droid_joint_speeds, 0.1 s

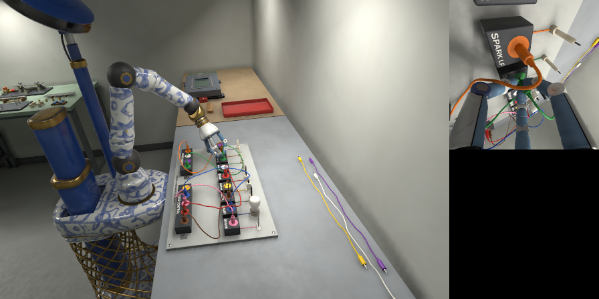R joints -22 6 11 127 -52 52 102, 449 69 74, 44 -44 -79, 68 -40 61, 14, tips 0 -22 146, 11 0 144, -11 1 144. Torso joints 432. Base. Camera 412 -934 702, 4 85 -52, 99 -9 -7

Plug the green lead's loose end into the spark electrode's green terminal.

[0.00, 0.02, 0.00, 0.02, -0.03, -0.02, 0.04, 0.92, 0.000, 0.000, 0.000, 0.000, 0.000, 0.000, 0.000, 0.000, 0.000, 0.000, 0.000, 0.000, 0.00]
